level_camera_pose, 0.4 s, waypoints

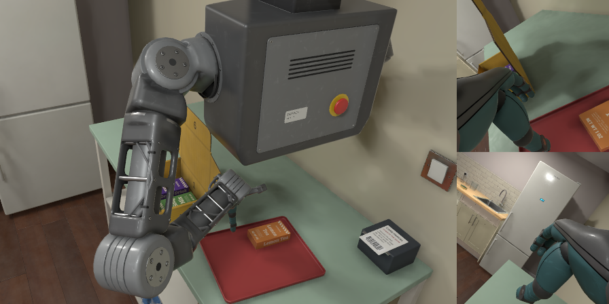R -155 444 1082, -37 88 30, -61 -47 64, 66, tips 16 6 124, 21 87 125, 4 87 125, -13 87 122. L 29 769 869, 13 99 6, 41 1 -91, 76, tips 15 -2 125, 21 -92 125, 4 -92 126, -13 -93 122. Base. Camera 865, 2 53 85, 100 -5 0
R461611521463588530439453564066t500500500i500500500m500500500r500500500 L507692467513599506541501409076t500500500i500500500m500500500r500500500 B500500500

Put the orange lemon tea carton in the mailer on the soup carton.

L541699472513599506540501408075t500499500
